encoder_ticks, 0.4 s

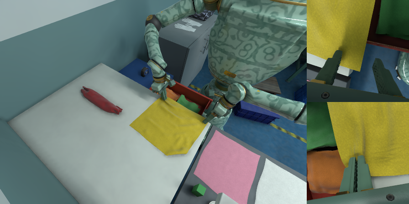R joints 44 54 -61 106 95 -83 -25, 409 -229 802, -1 30 -95, 100 4 0, 2. L joints 69 25 -107 114 53 -79 36, 372 21 786, 32 -24 -92, -95 -2 -32, 53. Torso joints 331. Base. Camera 854 4 1405, -50 -34 -79, -61 79 4
2545,2662,1359,3253,3131,1099,1763,2,2828,2329,831,3345,2656,1154,2456,53,331,0,0,2048

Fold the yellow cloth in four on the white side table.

2539,2666,1360,3260,3122,1106,1762,3,2747,2332,801,3370,2417,1072,2566,50,330,0,0,2048
